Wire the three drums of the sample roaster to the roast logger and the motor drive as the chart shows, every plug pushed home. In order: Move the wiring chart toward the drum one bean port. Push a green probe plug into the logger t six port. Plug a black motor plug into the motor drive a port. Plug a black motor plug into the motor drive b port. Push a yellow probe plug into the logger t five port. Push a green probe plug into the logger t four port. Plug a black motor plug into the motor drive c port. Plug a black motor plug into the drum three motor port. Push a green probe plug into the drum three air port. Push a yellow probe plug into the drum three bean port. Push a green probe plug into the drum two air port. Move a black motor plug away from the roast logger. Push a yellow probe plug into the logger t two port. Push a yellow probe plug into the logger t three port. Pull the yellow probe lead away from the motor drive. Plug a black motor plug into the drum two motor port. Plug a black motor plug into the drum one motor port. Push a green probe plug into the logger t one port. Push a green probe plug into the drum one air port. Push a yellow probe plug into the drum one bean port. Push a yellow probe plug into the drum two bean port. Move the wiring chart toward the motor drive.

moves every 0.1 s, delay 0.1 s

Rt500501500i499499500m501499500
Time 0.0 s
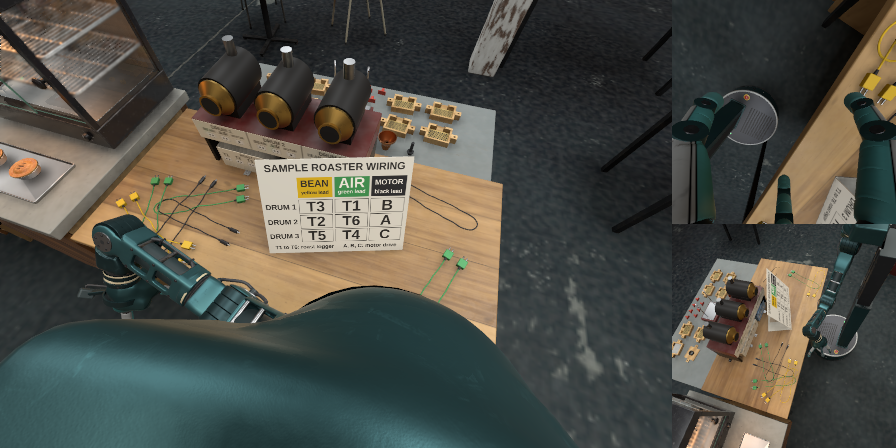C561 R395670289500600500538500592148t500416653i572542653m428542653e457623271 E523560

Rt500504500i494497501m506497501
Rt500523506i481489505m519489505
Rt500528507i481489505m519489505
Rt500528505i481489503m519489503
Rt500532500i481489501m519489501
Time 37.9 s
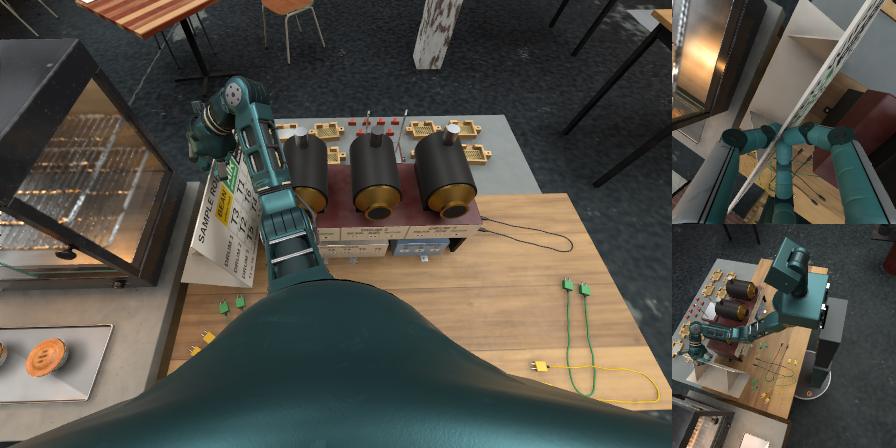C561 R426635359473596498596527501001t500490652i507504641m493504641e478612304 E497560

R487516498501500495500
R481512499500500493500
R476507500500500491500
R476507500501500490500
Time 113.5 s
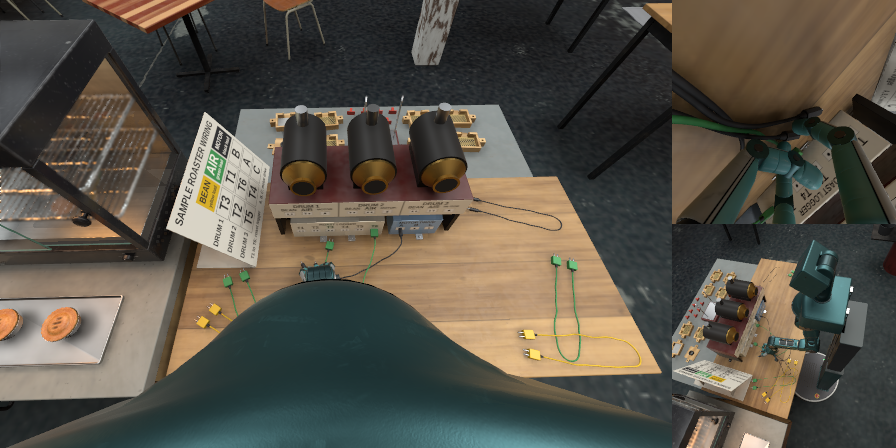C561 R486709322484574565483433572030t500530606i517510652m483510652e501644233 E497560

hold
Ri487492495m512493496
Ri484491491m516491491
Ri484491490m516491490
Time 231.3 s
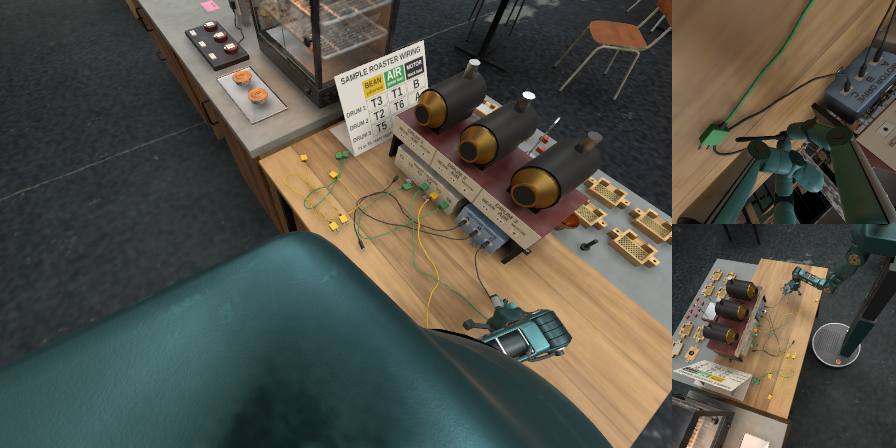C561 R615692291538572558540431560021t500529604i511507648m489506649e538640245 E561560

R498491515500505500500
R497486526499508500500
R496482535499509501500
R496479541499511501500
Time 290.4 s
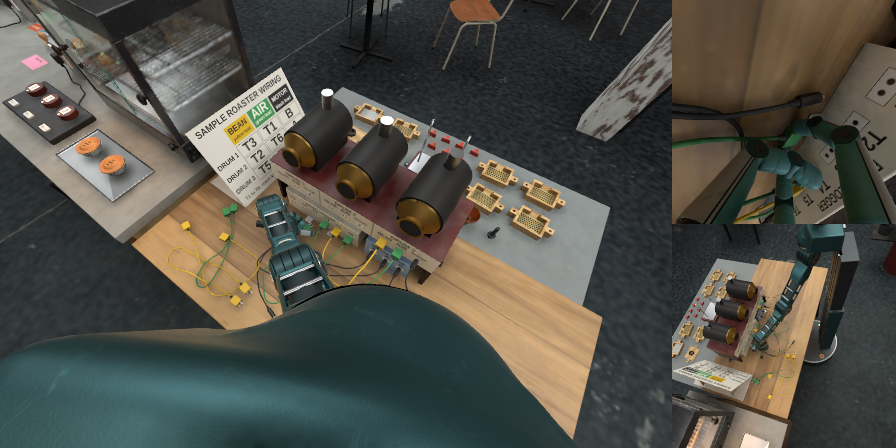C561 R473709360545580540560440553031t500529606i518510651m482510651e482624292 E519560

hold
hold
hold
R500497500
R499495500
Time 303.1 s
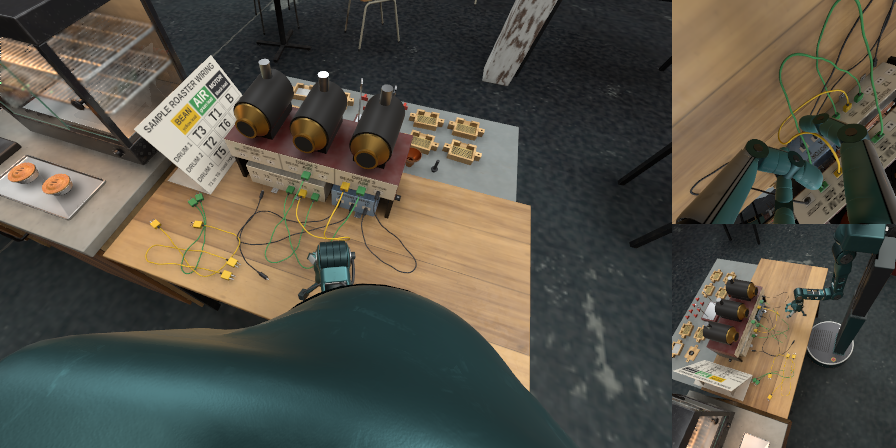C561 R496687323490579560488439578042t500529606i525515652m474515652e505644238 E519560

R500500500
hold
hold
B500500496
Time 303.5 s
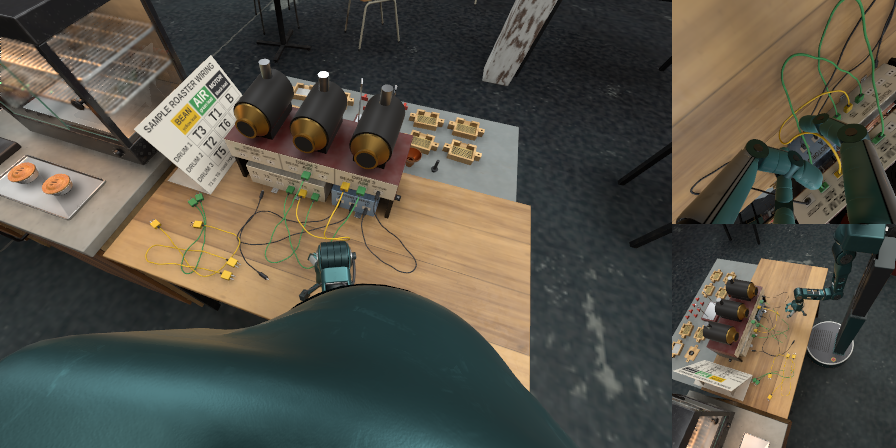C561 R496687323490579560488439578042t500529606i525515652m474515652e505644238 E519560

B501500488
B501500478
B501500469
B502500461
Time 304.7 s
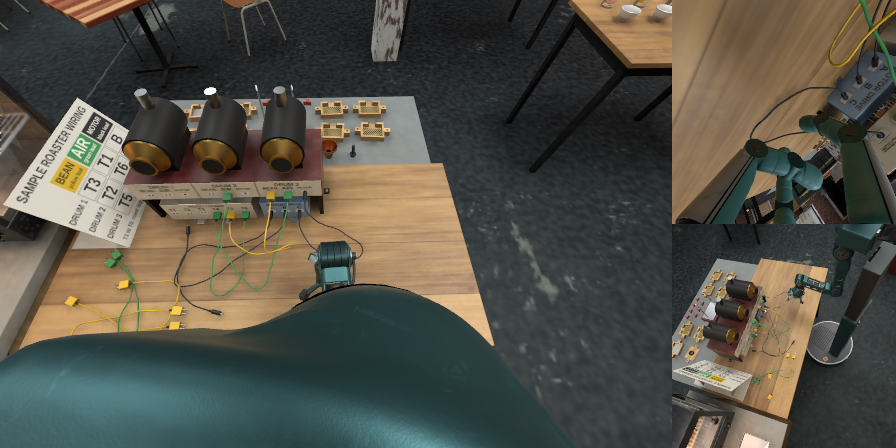C561 R496687323491579560489439578042t500529606i525515652m474515652e505644238 E519560

B505500414
B505500412
B505500413
B505500414
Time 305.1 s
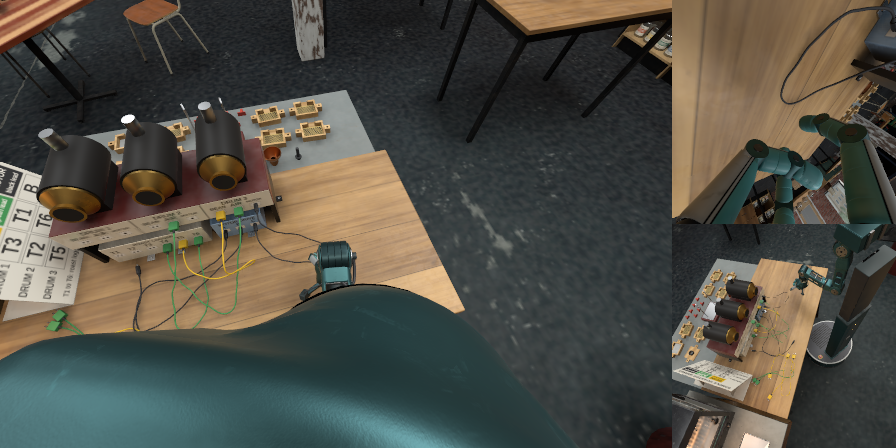C561 R496687323491579560489439578042t500529606i525515652m474515652e505644238 E519560

B505500416
B505500419
B505500422
B504500427
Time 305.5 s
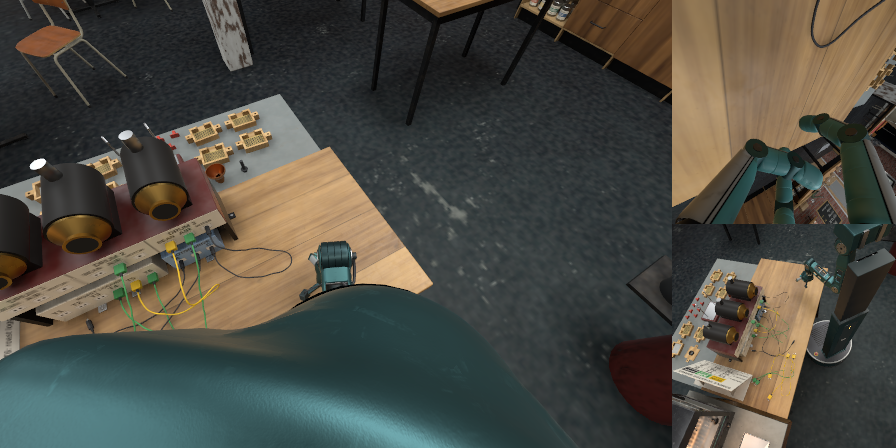C561 R496687323491579560489439578042t500529606i525515652m474515652e505644238 E519560

B504500433
B504500441
B503500448
R499500500 B503500455
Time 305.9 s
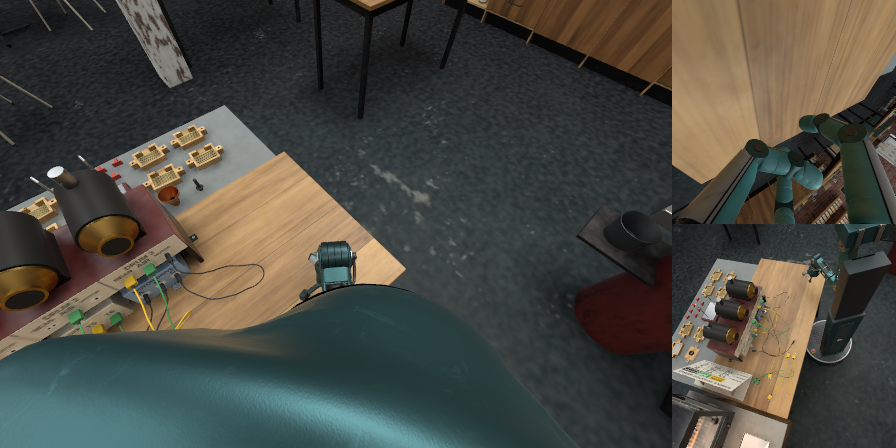C561 R496688323491579560489439578042t500529606i525515652m474515652e505644238 E519560

B502501463
B502501472
B501501481
B501501490
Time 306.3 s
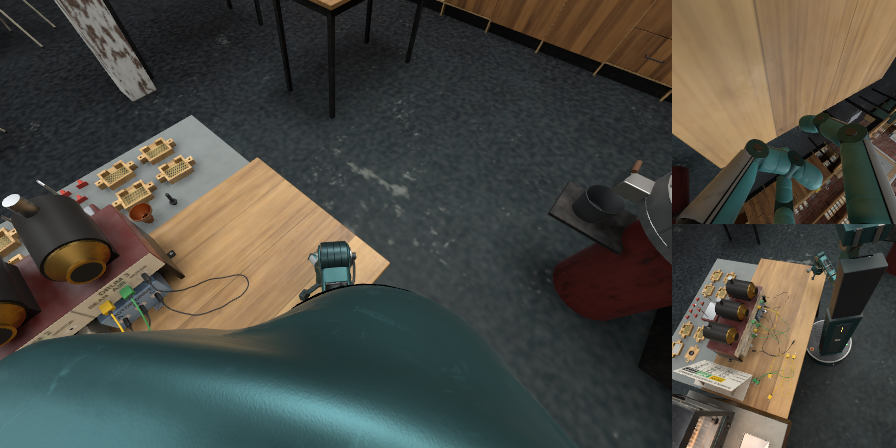C561 R496687323491579560489439578042t500529606i525515652m474515652e505644238 E519560

R499500500500499500500 B499501497
B494501502
B487501504
B479500508
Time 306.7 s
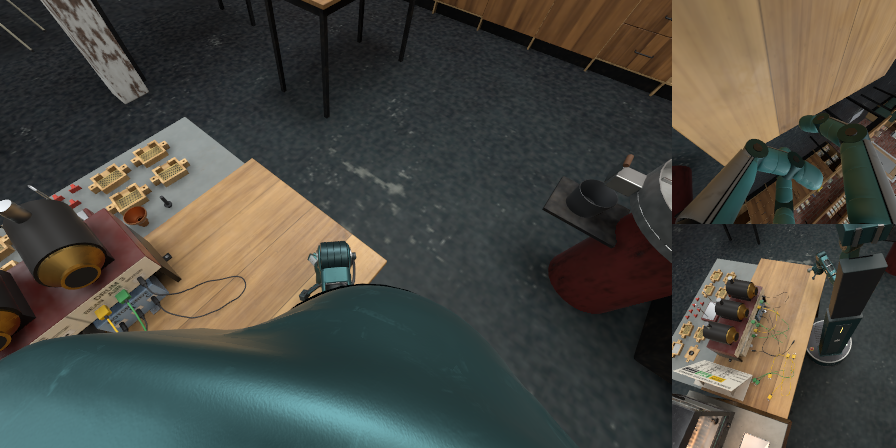C561 R496688323490579560488439578042t500529606i525515652m474515652e505644237 E519560

B472500512
B465500515
B459499516
B453499518
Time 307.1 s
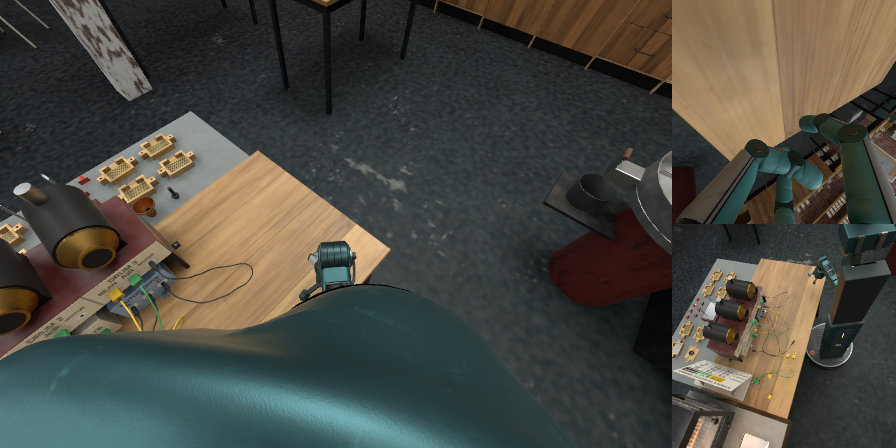C561 R496688323490579560488439578042t500529606i525515652m474515652e505644237 E519560

B447498518
B442498518
B437498517
B433498515
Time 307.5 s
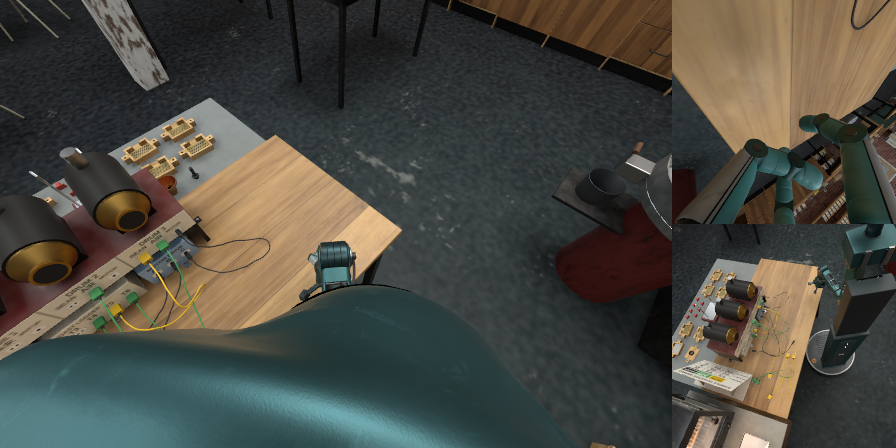C561 R496688323490579560488439578042t500529606i525515652m474515652e506644241 E519560

B430497516
B428497515
B426497513
B425498511
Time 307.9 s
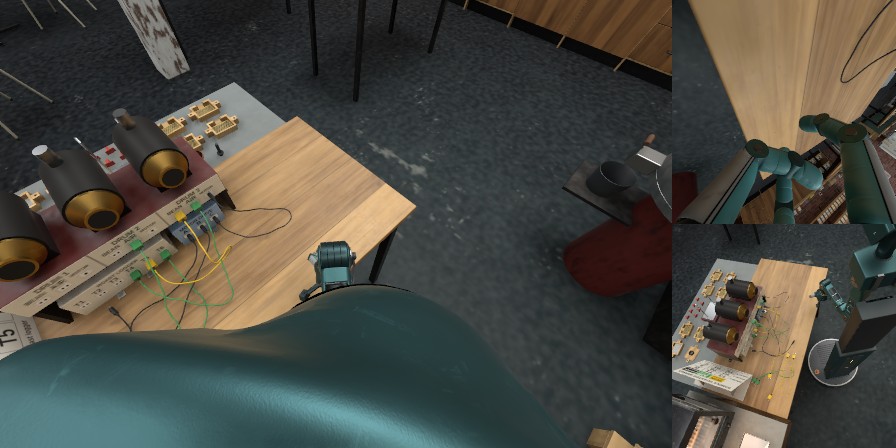C561 R496688323490579560488439578042t500529606i525515652m474515652e505644237 E519560

B425498511
B426498511
B427498511
B429498510
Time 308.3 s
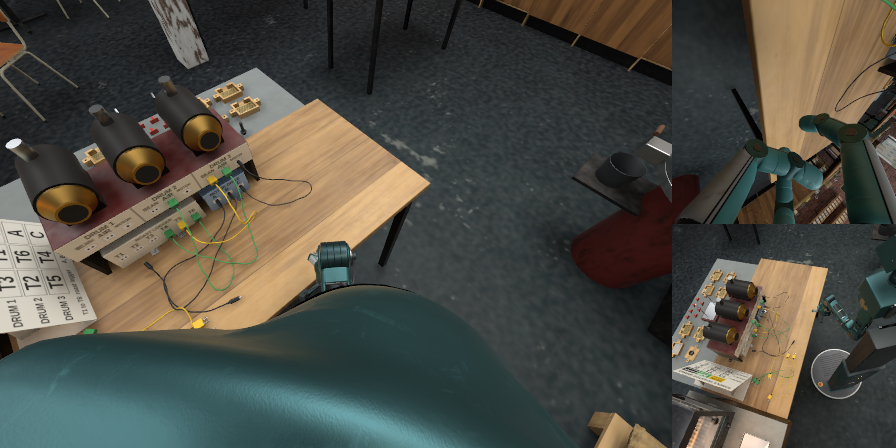C561 R496687323490579560488439578042t500529606i525515652m474515652e507644241 E519560

B431498509
B434498508
B438498507
B443499507
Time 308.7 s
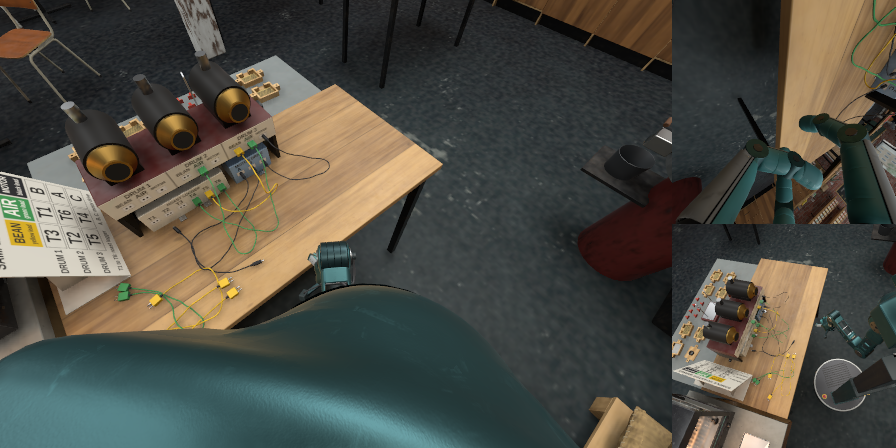C561 R496687323490579560488439578042t500529606i525515652m474515652e505644238 E519560

B449499505
B454499505
B460499505
B467499504
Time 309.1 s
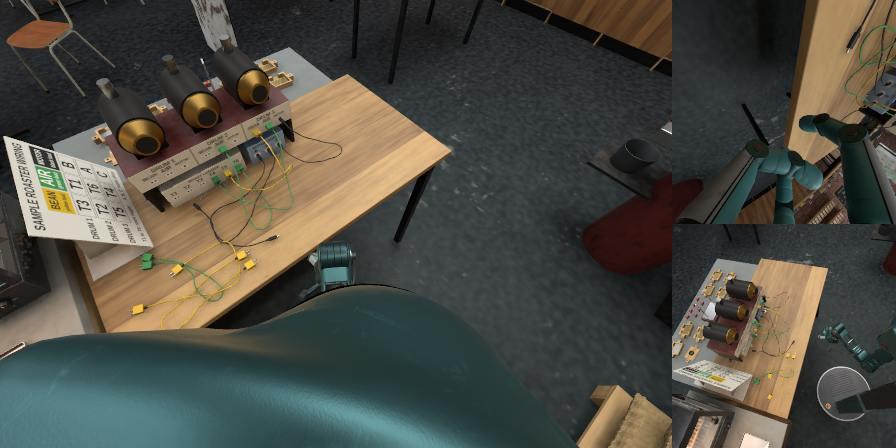C561 R496687323490579560488439578042t500529606i525515652m474515652e505644238 E519560

B474499502
B480499500
B487499499
B495499500
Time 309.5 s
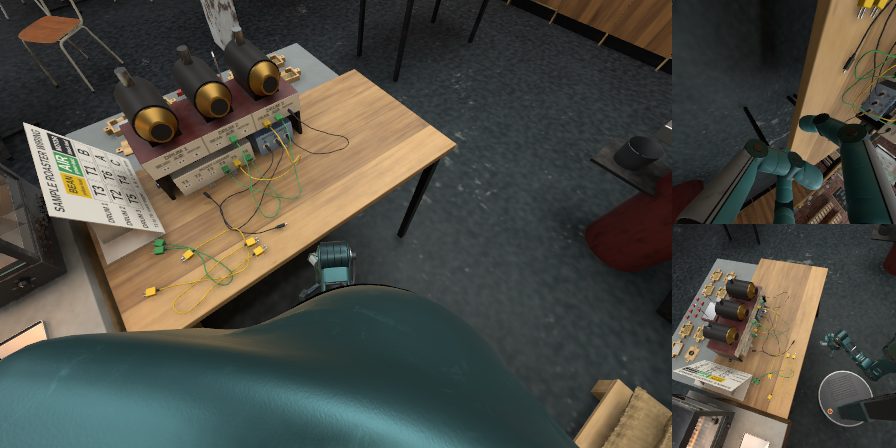C560 R496687323490579561488439578042t500529606i525515652m474515652e505644238 E519560

B502499505
B507499515
B510500528
B514500539
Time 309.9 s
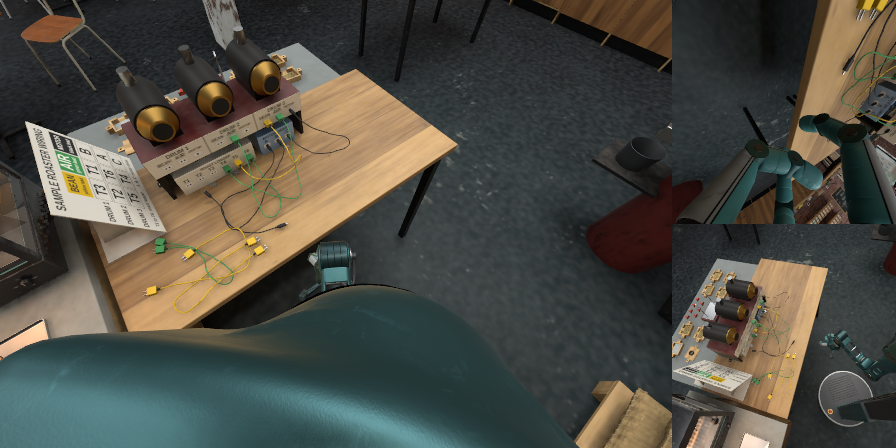C561 R496687323490579560488439578042t500529606i525515652m474515652e505644237 E519560

R499500500 B518500548
B522501556
R499500501 B525501565
B529502572
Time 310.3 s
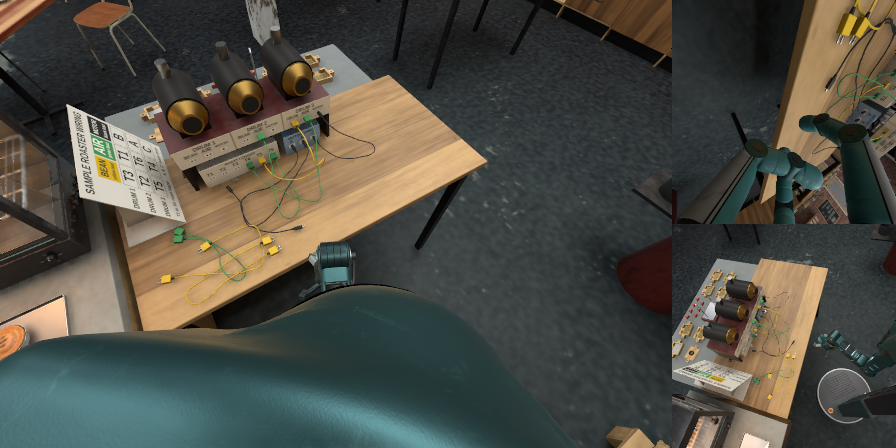C561 R496687323490579560488439578042t500529606i525515652m474515652e505644237 E519560

B531502579
B533503584
B535503588
B536503589
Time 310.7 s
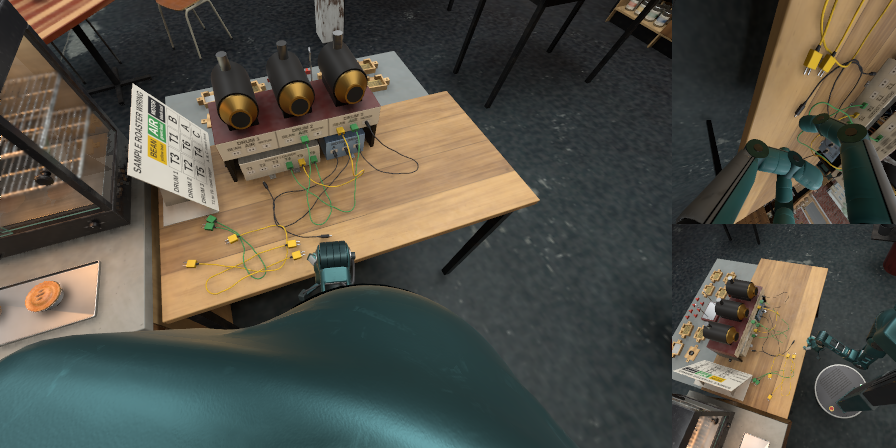C561 R495687323490579560488439578042t500529606i525515652m474515652e505644238 E519560

B536504590
B536504590
R499500500 B536504587
B535504583
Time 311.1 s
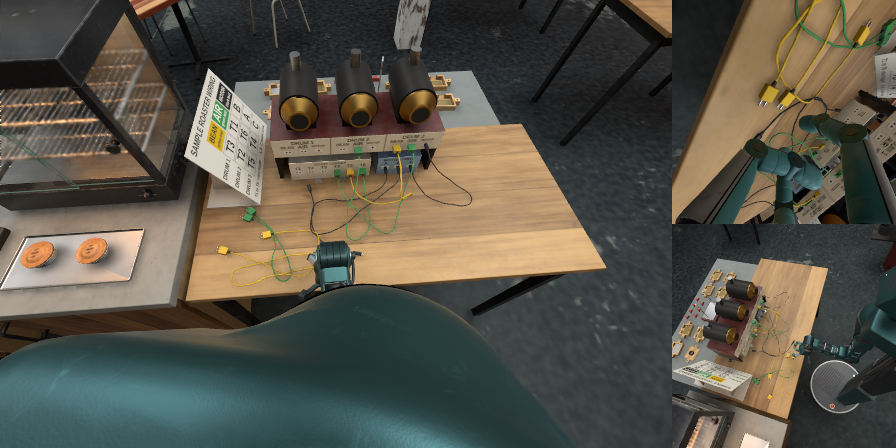C561 R495687323490579560488439578042t500529606i525515652m474515652e505644238 E519560

B533503579
B531503573
B529503566
B526502559
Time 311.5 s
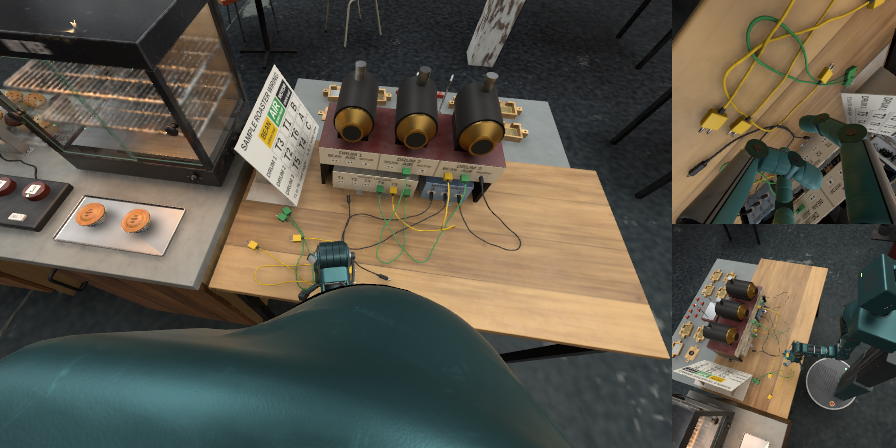C561 R495687323490579560488439578042t500529606i525515652m474515652e505644238 E519560

R500500500 B522502549
B518502541
B514502532
R501499499 B510501522
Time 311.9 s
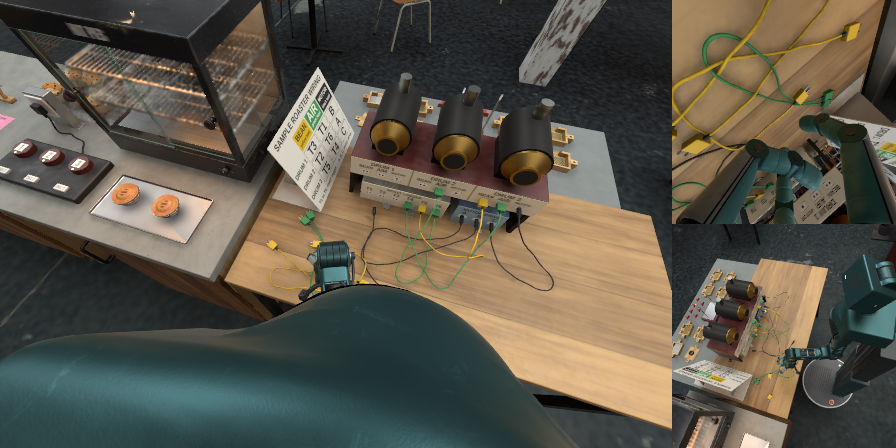C561 R496688323490579560488439578042t500529606i525515652m474515652e505644237 E519560

B506501513
hold
hold
R500500499
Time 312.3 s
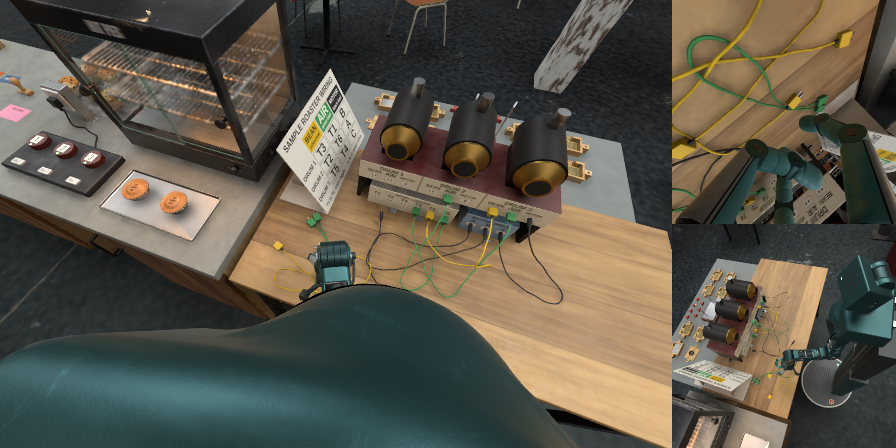C561 R496687323490579560488439578042t500529606i525515652m474515652e505644238 E519560

hold
hold
hold
R505501505500501500500 B500500500
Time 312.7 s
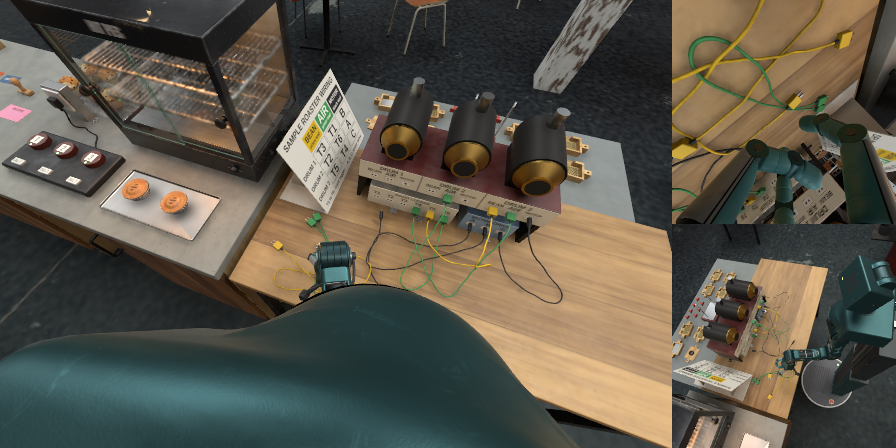C561 R496687323490579560488439578042t500529606i525515652m474515652e505644238 E519560

R510502511500502500500
R517504519500503500500
R523506525499505500500
R530507534499506500500
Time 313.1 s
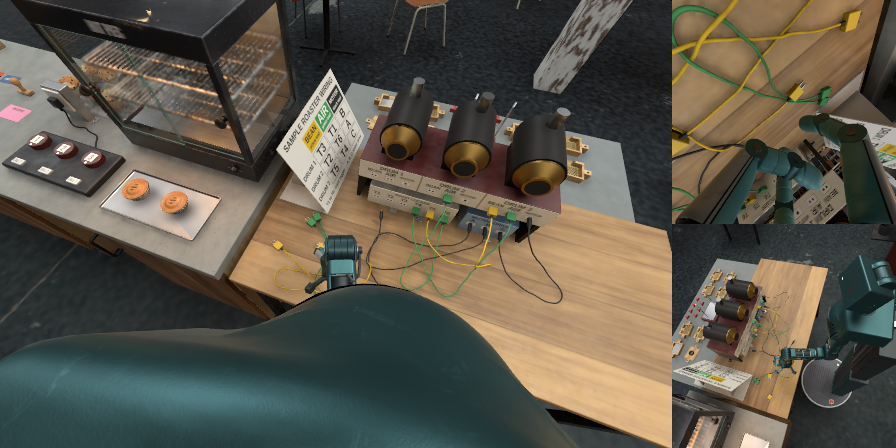C561 R503689331493579560492439579042t500529606i525515652m474515652e505644245 E519560

R534507539499507499500
R537508542499508499500
R538508543498508499500
R537507541498508500500
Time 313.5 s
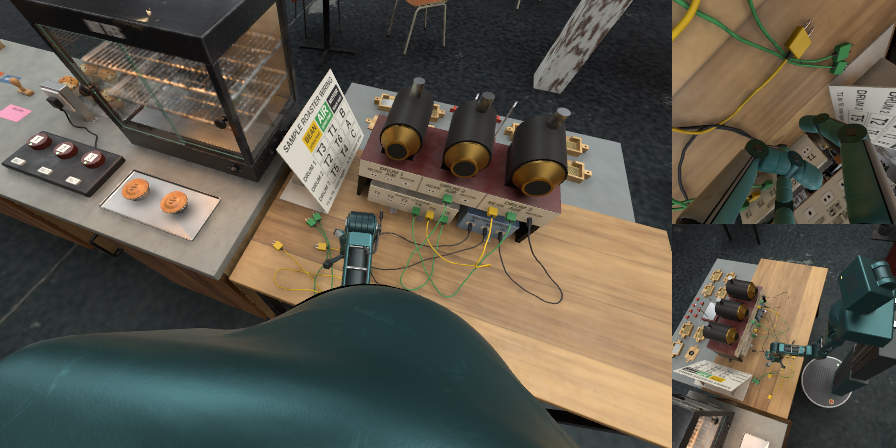C561 R520693350500581559501441581042t500529606i525515652m474515652e508641263 E519560

R535506538499508500500
R532506533499507500500
R528505530499506499500
R523504525499505499500
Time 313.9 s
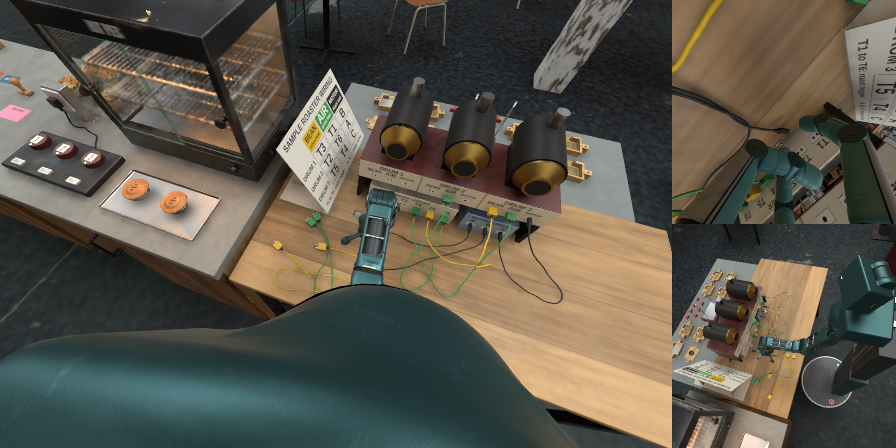C561 R533696364506582557509442581042t500529606i525515652m474515652e514635279 E519560

R519503521499504500500
R515502516499503500500
R511502512500502500500
R507502508500502500500
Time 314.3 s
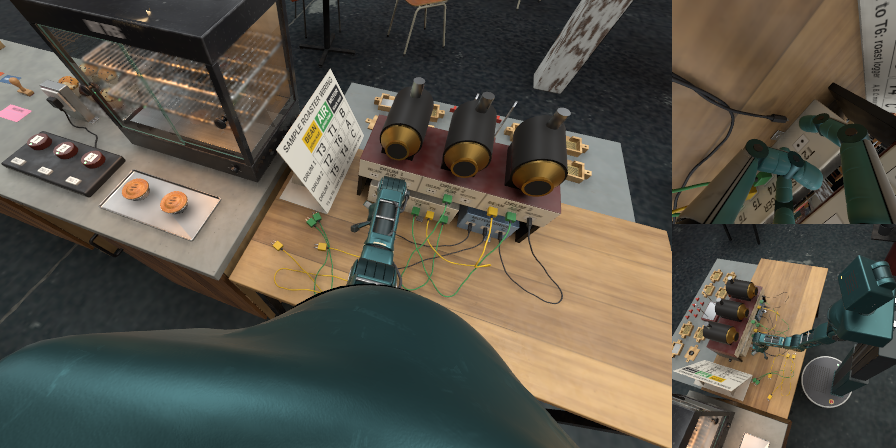C561 R539697370508582557512443581042t500529606i525515652m474515652e518629289 E519560

R505501506
R504500504
R502500502
hold
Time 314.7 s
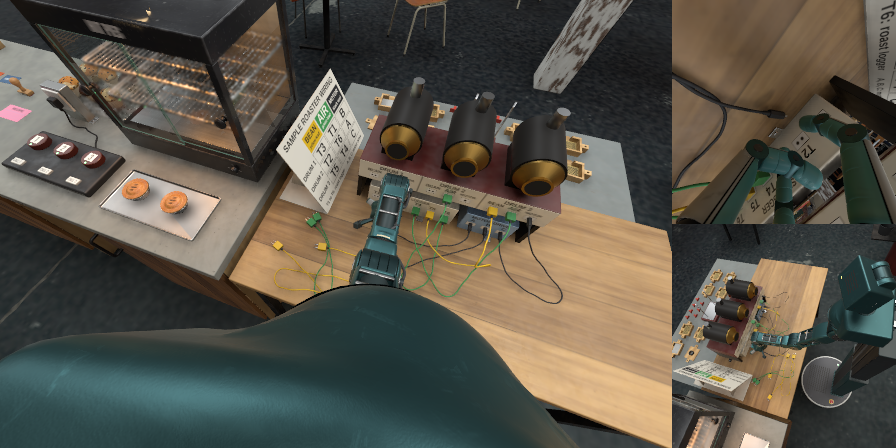C561 R540697372508582556513443581042t500529606i525515652m474515652e520627291 E519560

hold
hold
R500500500
hold
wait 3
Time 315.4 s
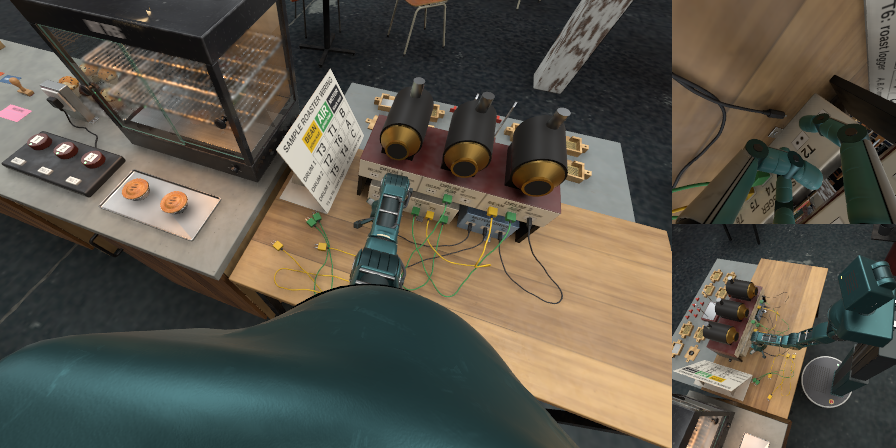C561 R540697372508582556513443581042t500529606i525515652m474515652e519626291 E519560

R500504500
R500509500
R500514500500499500500
R500517500
R501517499
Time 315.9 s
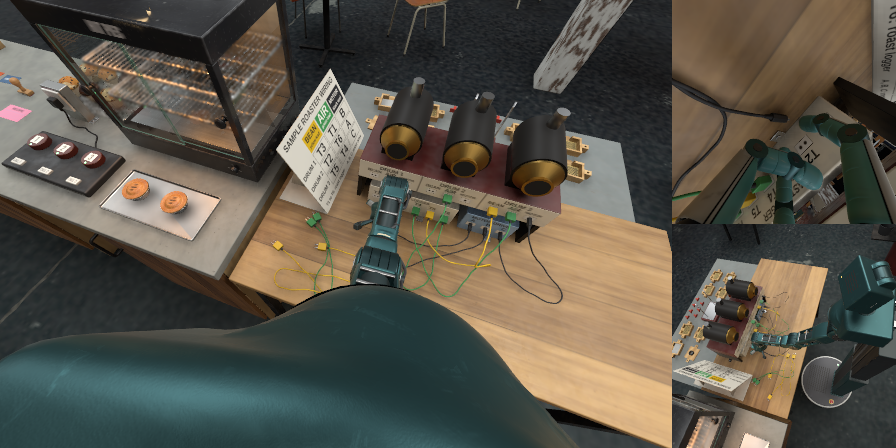C561 R540701372508582556512443581042t500529606i525515652m474515652e520625293 E519560

R501515500
R500512500500499500500
R500509500
R500505500
